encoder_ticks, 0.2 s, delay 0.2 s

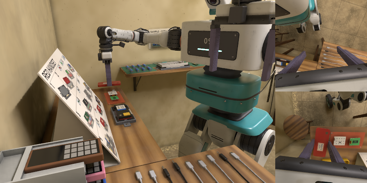R joints 99 101 -89 116 -87 99 -134, 304 -487 45, 0 0 -100, 50 86 1, 53. L joints 133 48 -91 121 131 -101 77, 293 179 219, 0 0 -100, 0 100 0, 128. Torso joints 283. Base. Camera 819 423 358, -58 -74 -34, -78 62 -4
3178,3192,1032,3370,1059,3179,526,53,3564,2599,1009,3428,3540,902,2919,128,283,0,0,2048

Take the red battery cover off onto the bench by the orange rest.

3201,3212,966,3365,1028,3144,413,43,3564,2599,1009,3429,3540,902,2920,128,284,0,0,2048
